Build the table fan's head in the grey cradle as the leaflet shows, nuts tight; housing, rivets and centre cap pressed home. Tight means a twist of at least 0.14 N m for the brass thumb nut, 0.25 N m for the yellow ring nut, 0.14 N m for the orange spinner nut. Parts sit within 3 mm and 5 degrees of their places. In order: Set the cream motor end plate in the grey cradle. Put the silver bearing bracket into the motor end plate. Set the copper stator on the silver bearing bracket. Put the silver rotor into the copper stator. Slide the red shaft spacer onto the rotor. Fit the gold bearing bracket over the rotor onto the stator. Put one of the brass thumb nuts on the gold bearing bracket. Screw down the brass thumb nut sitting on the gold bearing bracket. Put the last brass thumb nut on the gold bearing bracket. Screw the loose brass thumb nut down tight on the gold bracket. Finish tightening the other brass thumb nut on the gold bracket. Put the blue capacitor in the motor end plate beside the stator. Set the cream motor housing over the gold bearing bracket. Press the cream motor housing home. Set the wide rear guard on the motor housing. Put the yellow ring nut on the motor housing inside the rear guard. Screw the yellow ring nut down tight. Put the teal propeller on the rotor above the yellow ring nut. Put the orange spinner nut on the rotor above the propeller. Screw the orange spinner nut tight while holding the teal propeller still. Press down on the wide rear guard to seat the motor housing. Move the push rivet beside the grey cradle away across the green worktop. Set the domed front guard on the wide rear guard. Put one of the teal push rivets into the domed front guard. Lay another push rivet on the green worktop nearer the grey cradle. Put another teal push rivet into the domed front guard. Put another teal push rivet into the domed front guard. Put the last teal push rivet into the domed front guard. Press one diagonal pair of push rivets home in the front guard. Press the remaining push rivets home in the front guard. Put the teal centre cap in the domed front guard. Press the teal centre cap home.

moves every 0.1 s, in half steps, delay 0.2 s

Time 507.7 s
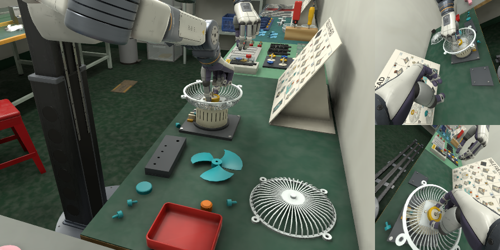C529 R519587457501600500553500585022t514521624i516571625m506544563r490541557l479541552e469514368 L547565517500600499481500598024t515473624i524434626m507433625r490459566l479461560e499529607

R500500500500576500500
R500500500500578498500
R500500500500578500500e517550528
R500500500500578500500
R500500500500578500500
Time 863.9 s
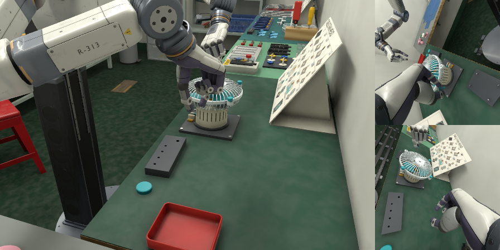C529 R505564394500600500575500566010t515529624i515564625m507543574r490540566l479539560e413539355 L524576488530592475564500577002t517466625i516442626m507457567r490459560l479460555e512526596

L469496487476524476500
L469500489476522478500
L469502489474522480500
L471502489472524481500
L471504487472524483500
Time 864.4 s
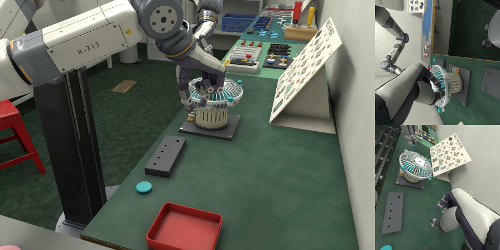C529 R505564394500600500575500566010t515529624i515564625m507543574r490540566l479539560e413539355 L516574484540577450578500563002t517466625i516442626m507457567r490459560l479460555e507527601

L473506487474522484500
L477508488475520486500
L483508494481514490500
L490508497489508493500
L496504498496504496500
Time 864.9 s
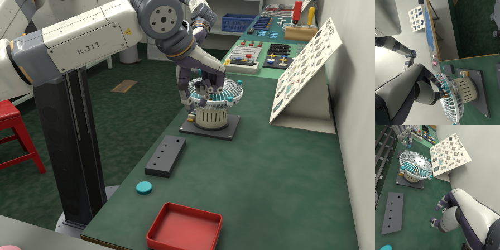C529 R505564394500600500575500566010t515529624i515564625m507543574r490540566l479539560e413539355 L509575480538557427588501547002t517466625i516442626m507457567r490459560l479460555e502530603

L500502498498502498500
hold
Lt500495499
hold
L498500502500500498500
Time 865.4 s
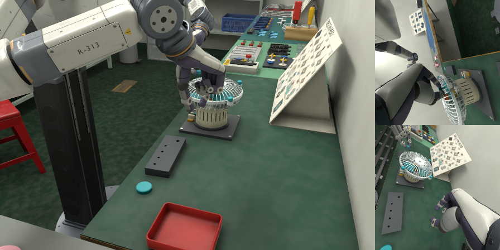C529 R505564394500600500575500566010t515529624i515564625m507543574r490540566l479539560e413539355 L508575479538553424590500544002t517466625i516442626m507457567r490459560l479460555e501532604

L496502502
L496504504500500498500
L498504504500500498500
L500504502
L500506500
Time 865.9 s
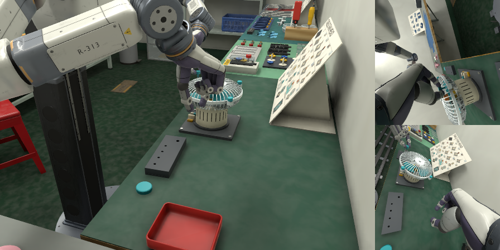C529 R505564394500600500575500566010t515529624i515564625m507543574r490540566l479539560e413539355 L508576480538552424590499544002t516466625i516442626m507457567r490459560l479460555e500532604

L500508500
L500510500
L500510500
L500512500
L500510500
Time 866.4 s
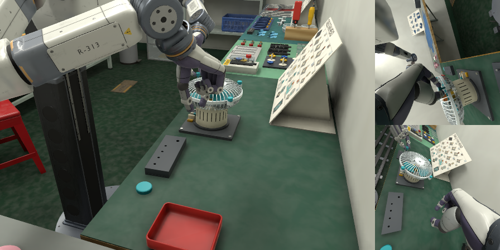C529 R505564394500600500575500566010t515529624i515564625m507543574r490540566l479539560e413539355 L508578480538552424590498544002t516466625i516442626m507457567r490459560l479460555e500532604

L500510500
hold
L500504500
hold
hold
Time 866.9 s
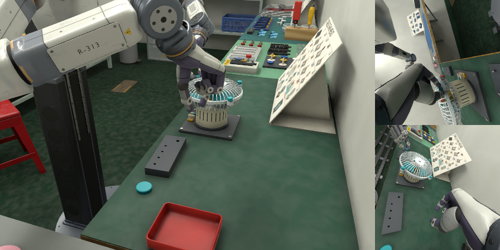C529 R505564394500600500575500566010t515529624i515564625m507543574r490540566l479539560e413539355 L508580480538552424590499544002t516466625i516442626m507457567r490459560l479460555e500533604

hold
Lt500498499i501503499
Lt500501500i500501500
Lt500502500i500498500
Lt500504500i499495500
Lt500505500i499494500m500500502r500500501l500500501
Lt499503500i499495500r500500502l500501502
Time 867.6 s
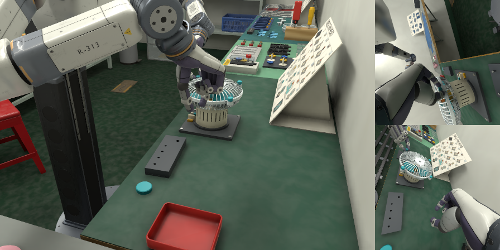C529 R505564394500600500575500566010t515529624i515564625m507543574r490540566l479539560e413539355 L508580480538552424590499544004t516468625i516441626m507456567r490459560l479460555e500534604

Li500498500m500500502r500500503l501502503
Lm500500502l501501503
L500498500t499499500m500500502r500500502
L500494500m499500502r500500502
L498482502m499500502l500500501
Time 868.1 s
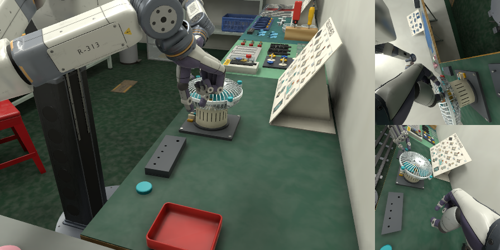C529 R505564394500600500575500566010t515529624i515564625m507543574r490540566l479539560e413539355 L508580480538552424590499544010t515472625i515436626m507457570r490459563l479461558e500534604

L496468504m500500502l500500501e503476508
L495462507m500500502r500501501
L497466506m500500502
L496476504
hold
